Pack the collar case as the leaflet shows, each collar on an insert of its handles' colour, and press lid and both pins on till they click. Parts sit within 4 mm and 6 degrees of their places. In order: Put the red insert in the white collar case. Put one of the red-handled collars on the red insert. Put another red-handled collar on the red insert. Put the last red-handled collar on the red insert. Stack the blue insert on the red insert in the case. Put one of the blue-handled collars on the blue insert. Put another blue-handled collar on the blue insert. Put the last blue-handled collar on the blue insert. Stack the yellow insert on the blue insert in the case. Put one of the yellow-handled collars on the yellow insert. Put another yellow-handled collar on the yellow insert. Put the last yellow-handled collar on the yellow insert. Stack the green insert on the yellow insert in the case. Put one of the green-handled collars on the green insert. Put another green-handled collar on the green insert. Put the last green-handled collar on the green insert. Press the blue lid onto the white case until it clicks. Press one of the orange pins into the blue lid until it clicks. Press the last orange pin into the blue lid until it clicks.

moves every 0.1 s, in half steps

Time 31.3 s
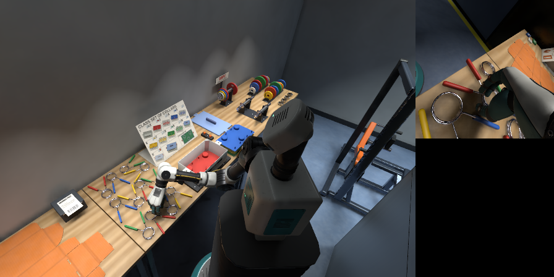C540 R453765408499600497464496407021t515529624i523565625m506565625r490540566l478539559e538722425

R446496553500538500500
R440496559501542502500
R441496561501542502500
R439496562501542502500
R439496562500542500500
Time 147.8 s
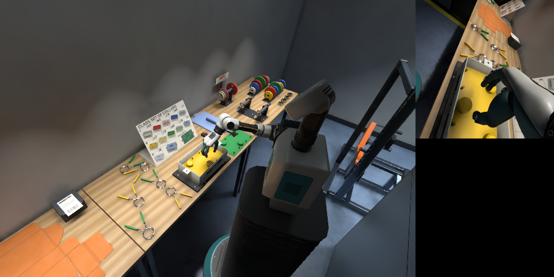C540 R519735487498600498421497439054t515513624i524581625m506582625r490540566l479539559e616698495

R500498497
hold
hold
R479498484500494500500t500494500i500506500m500506500
R458498466500488500500t500493500
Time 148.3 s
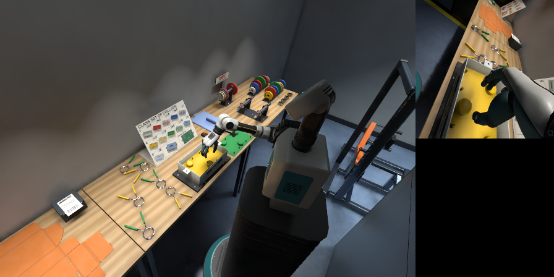C540 R517735486497600498423496437059t515510625i524584626m506584625r490540566l479539559e614700493

R434498446501480501500
R421498437503476500500
R411498430503474500500
R404496422504472502500
R400496418504472502500
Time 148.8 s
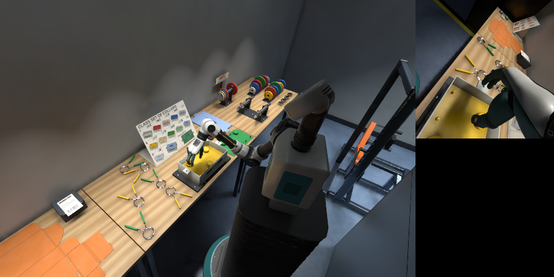C540 R498736471497600499436497423066t515506624i524587625m506587625r490540566l479539559e580718466

R397496412503470503500
R397496412503470503500
R397494415503470503500
R404500420504472502500
R415512429503474503500
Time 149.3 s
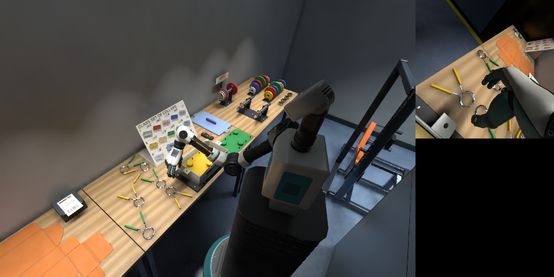C540 R469736448496600500461498408066t515506624i524587625m506587625r490540566l479539559e549709442

R441538448503482503500
R469568472
R491594490501498501500
R500604497
R503594500
